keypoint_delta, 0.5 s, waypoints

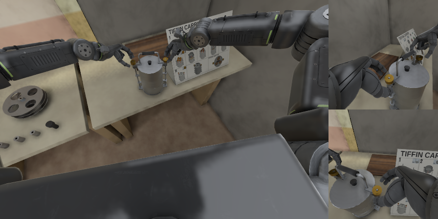R 17 406 491, -53 82 -18, -14 13 98, 40, tips 12 13 105, 20 65 105, 6 66 105, -8 34 55, -18 33 50. L -164 404 466, 57 82 0, -17 11 -98, 40, tips 13 -13 104, 20 -66 106, 5 -66 105, -8 -33 55, -18 -32 50. Base. Camera 616, 0 89 46, 100 0 0

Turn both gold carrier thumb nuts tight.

R533533534473441456434425435t499500500i500500500m500500500r500501500l500500500 L459534480584426533540439542t500500500i500500500m500501500r500500499l500500500 B500500500
